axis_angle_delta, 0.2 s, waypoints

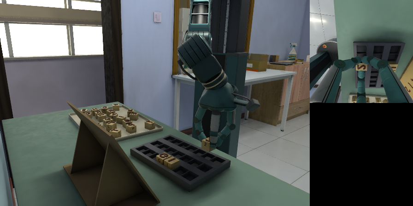R 447 315 72, 1 -1 -100, 83 -56 1, 18, tips 0 -9 153, 8 5 152, -29 17 153. Base. Camera 960 600 332, -69 -68 -27, -70 71 1

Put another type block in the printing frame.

position: 0.0 0.0 -0.1; rotation: 0.10 0.25 -0.96 0.2; gripper: 0.3; thumb: 0.0 0.4 -0.2; index: -0.4 -0.3 -0.2; middle: 1.3 -0.8 -0.5
base: 0.0 0.0 0.0
